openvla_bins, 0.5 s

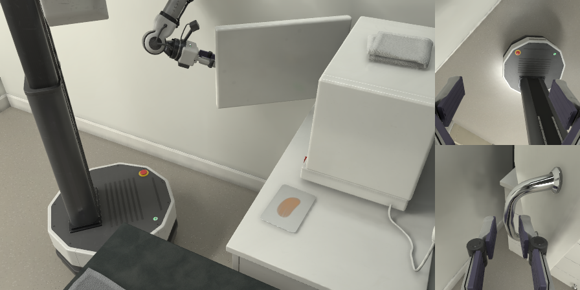R 7 -266 1361, 92 22 32, 12 62 -77, 27. L -141 -622 1661, 2 78 63, 30 60 -75, 96. Camera 1642, -2 -78 -63

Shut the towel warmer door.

136 127 127 128 131 128 72 128 128 128 128 128 128 255
